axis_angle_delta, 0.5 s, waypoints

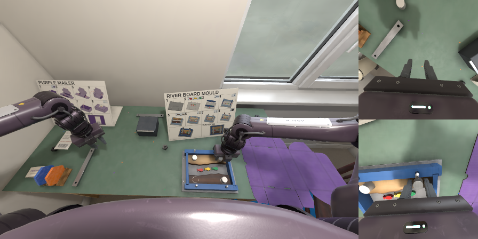R 362 -223 47, 0 0 -100, -3 -100 0, 32. L 401 403 134, 0 0 -100, 64 -77 0, 32. Base. Head 0 52. Camera 130 1 689, 61 0 -79, 0 -100 0

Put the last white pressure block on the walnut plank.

right position: 2.1 -5.2 7.9; rotation: -0.11 -0.71 -0.70 0.1
left position: 4.7 10.5 -4.0; gripper: 3.7
base: 0.0 0.0 0.0
